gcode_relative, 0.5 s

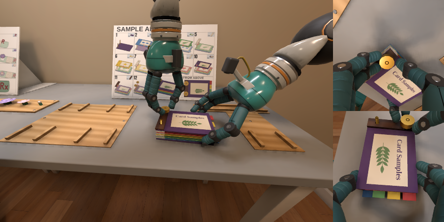R 418 -105 27, 10 67 -73, 99 -8 7, 86, tips 0 -53 145, 12 51 146, -12 50 146. L 463 -17 53, 0 1 -100, 55 -83 -1, 23, tips 0 20 146, 12 -19 147, -12 -20 147. Base. Head -3 30. Camera 198 -5 189, 87 -4 -50, -5 -100 0

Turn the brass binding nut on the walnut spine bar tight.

T1 G91 G1 X0.0 Y0.0 Z0.0 A0.0 B0.0 C0.0 S71.9
T2 G91 G1 X0.4 Y1.0 Z2.5 A-0.1 B0.0 C55.9 S27.1
